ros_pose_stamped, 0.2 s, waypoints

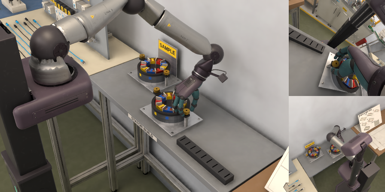R 491 -149 937, 0 0 -100, -99 14 0, 33, tips 15 23 124, 24 70 125, 6 71 125, -10 41 62, -22 40 56. Base. Camera -268 -969 1806, 46 67 -58, 81 -58 -2
pose: {position: {x: 0.4911, y: -0.1494, z: 0.9371}, orientation: {x: 0.657, y: -0.754, z: -0.001, w: 0.000}}
gripper: {position: 0.0328}
thumb: {thumb_x: 0.0148, thumb_y: 0.0228, thumb_z: 0.1244}
index: {index_x: 0.0238, index_y: 0.0699, index_z: 0.1252}
middle: {middle_x: 0.0062, middle_y: 0.0712, middle_z: 0.1254}
ring: {ring_x: -0.0099, ring_y: 0.0409, ring_z: 0.0616}
little: {little_x: -0.0216, little_y: 0.0396, little_z: 0.0565}
base: {forward: 0.0000, left: 0.0000, turn_left: 0.000}

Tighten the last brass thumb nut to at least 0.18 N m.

pose: {position: {x: 0.4914, y: -0.1500, z: 0.9429}, orientation: {x: 0.812, y: -0.584, z: 0.001, w: -0.003}}
gripper: {position: 0.0330}
thumb: {thumb_x: 0.0150, thumb_y: 0.0231, thumb_z: 0.1245}
index: {index_x: 0.0238, index_y: 0.0698, index_z: 0.1258}
middle: {middle_x: 0.0062, middle_y: 0.0702, middle_z: 0.1255}
ring: {ring_x: -0.0099, ring_y: 0.0409, ring_z: 0.0636}
little: {little_x: -0.0218, little_y: 0.0402, little_z: 0.0576}
base: {forward: 0.0001, left: -0.0001, turn_left: 0.000}
